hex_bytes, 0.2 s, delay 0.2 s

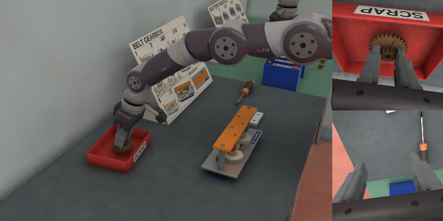R 401 460 1316, 0 100 1, -88 -1 47, 70. L -118 642 1010, -27 96 13, -42 0 -91, 26. Base. Camera 1541, 1 47 88, 100 -2 0

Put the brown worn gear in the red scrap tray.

80080080080080080041A800800800800800800FF8800800800
